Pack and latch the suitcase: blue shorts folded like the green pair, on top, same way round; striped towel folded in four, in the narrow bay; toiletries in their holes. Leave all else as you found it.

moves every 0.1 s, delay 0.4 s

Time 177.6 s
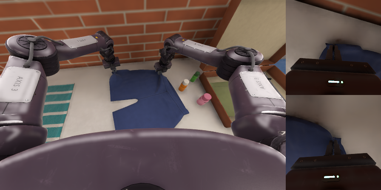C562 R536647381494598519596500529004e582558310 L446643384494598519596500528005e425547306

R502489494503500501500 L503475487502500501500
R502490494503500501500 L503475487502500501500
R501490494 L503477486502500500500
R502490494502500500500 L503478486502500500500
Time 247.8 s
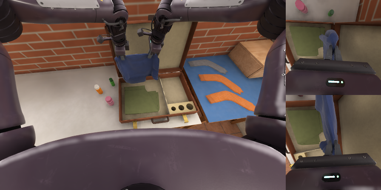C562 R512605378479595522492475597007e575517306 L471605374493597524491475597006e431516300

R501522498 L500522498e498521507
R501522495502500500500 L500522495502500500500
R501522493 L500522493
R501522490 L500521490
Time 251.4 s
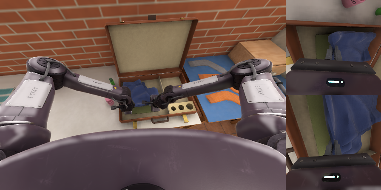C561 R517674324478591535492463593007e595564304 L475674321492592537492462592006e421563304

hold
hold
hold
hold
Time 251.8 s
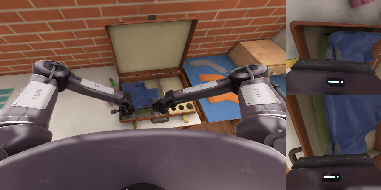C561 R517677320478591535492463592007e596568302 L475677316492592537492462592006e422566304

R501501497 L500501496
R501502494 L500502493
R501503492 L500502492
R501503493500500500513 L500502492499499500514
R501502495 L500502494
L500501498500500500500
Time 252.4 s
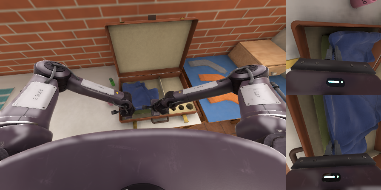C561 R517678319478591535492463592007e596568302 L476678315492592537492462592006e423567304

hold
hold
hold
hold
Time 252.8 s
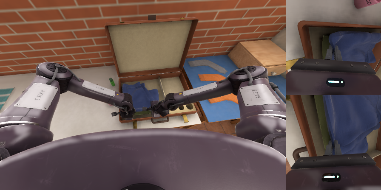C561 R518679317478591535492463592019e596569301 L476679313491593537492463592014e423568304

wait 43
R500499499501500500516 L499499499500500500515
hold
hold
hold
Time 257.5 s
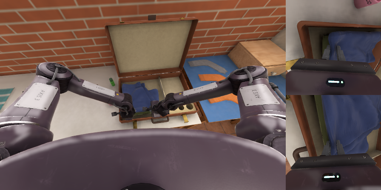C561 R518679317478591535492463592020e596569302 L476679314491593537492463592020e423568304

hold
hold
hold
hold
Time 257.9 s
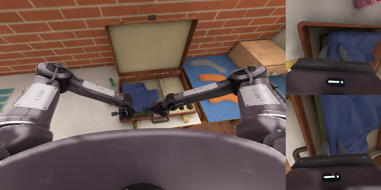C561 R518678317478591535492462592035e596569301 L476679314491593537492463592035e423568304

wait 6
R499500499 L499500499
hold
hold
hold
R500495498499500499503 L500494497500500500503
R500489495498500499506 L501489495499500499507
R500483493497500500500 L501483493498500499500
R501479492497500500509 L501479492497500500510
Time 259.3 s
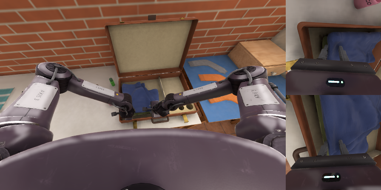C561 R517679317478591535492462592036e596569302 L475679314491593537492463592035e423568304

R501477494496500499500 L501477492496500500500
R501478494495500499504 L501477494495500500503e496485502
R500477495495500499500 L500477495494500500500e496483502
R499477495494500499503 L500477495494500499503
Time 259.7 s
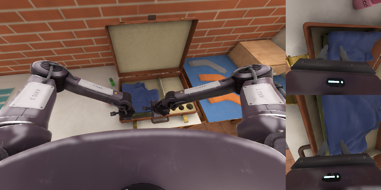C561 R518673315478592532492465593045e597567301 L476673311492594534492465593039e421566303

R500476495494500499500 L500477496495500499500
R500476495495501500500 L500477496495500500500
R500479496495500500500 L500478496495500500500
R500482497495500499503 L500481497496500500504
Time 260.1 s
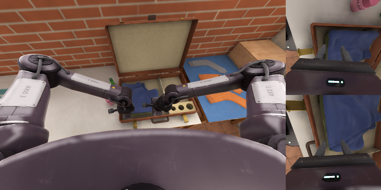C561 R518662313479595524491474596052e599560302 L476662309493596526491474596051e418558304

R500486498497500499500 L500486498497500500500
R499490499498500500500 L500490499498500500500
hold
R500498499
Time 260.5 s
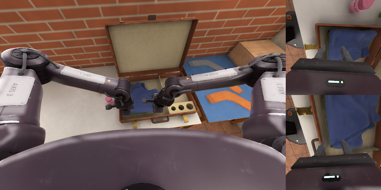C561 R518654312479596518492480598055e601556302 L476653308493598520491480598055e416554304

hold
hold
hold
L500499499 B500502500
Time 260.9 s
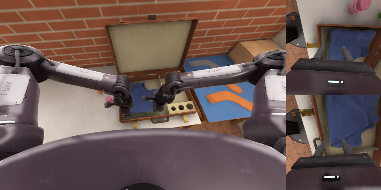C561 R518650312480597515492483598055e601554302 L476650308493598517491482598055e415551303

B500505500
B499509500
B499513500
B499517500
B498520501
B498523501
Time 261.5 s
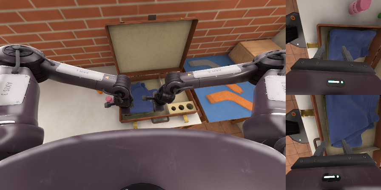C561 R518650312480597515492483598055e600554302 L476650308493598517492482598055e414551303

B498527501
B498530500
B497533500
B497537501
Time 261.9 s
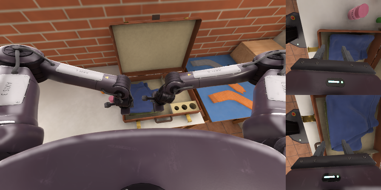C561 R518650311480597515492483598055e600554302 L476650308493598517492482598055e414551303

B496540501
B496543501
B496545501
B496548501
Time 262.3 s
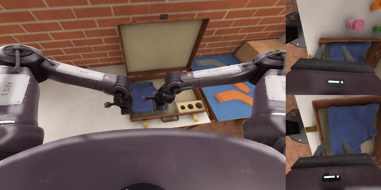C561 R518650311480597515492483598055e598554301 L476650308493598517492482598055e412551303

B496551501
B496554501
B496556501
B495558501
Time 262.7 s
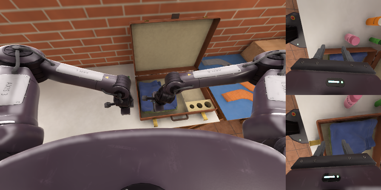C561 R518650312480597515492483598055e600554302 L476650308493598517492482598055e415551303

B495560501
B495562501
B495564502
B494565502
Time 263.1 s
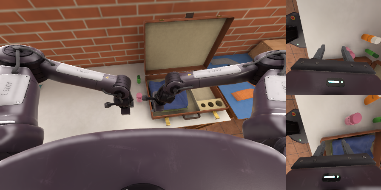C561 R518650312480597515492483598055e597554301 L476650308493598517492482598055e411551303

B494566501
B495567501
B495569501
B494569501
